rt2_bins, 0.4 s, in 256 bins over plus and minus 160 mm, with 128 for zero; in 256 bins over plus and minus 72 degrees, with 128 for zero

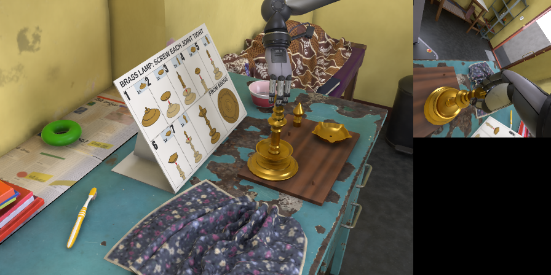R 485 -307 209, -1 -2 -100, 9 100 -2, 21, tips 13 23 104, 18 56 105, 4 56 105, -11 52 102. Base. Camera 750 629 734, -8 -83 -55, -100 9 1

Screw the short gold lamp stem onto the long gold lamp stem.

0 128 128 129 129 128 63 236 128 128 128 128 128 128 128 128 128 128 128 128 128 128 128
